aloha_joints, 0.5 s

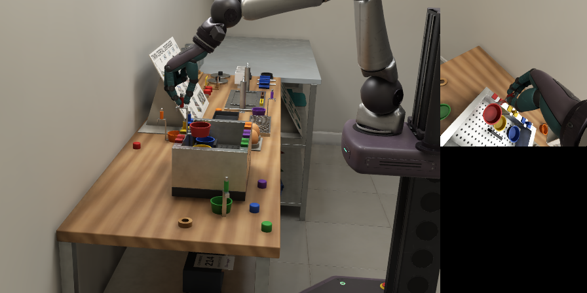R joints -46 27 -26 79 4 43 15, 591 267 241, -5 0 -100, 99 17 -5, 2, tips 16 38 124, 24 55 125, 6 53 125, -10 43 56, -22 42 51. Torso joints 584. Base. Camera 375 1628 593, 8 -94 -33, -99 -10 3
[-0.806, 0.469, -0.453, 1.372, 0.067, 0.758, 0.259, 0.02, 0.016, 0.038, 0.124, 0.024, 0.055, 0.125, 0.006, 0.053, 0.125, -0.010, 0.043, 0.056, -0.022, 0.042, 0.051, 0.584, 0.000, 0.000, 0.000]

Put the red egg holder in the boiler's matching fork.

[-0.843, 0.515, -0.480, 1.457, 0.044, 0.640, 0.354, 0.00, 0.016, 0.045, 0.122, 0.023, 0.051, 0.124, 0.006, 0.050, 0.124, -0.010, 0.043, 0.056, -0.022, 0.042, 0.051, 0.584, 0.000, 0.000, 0.000]
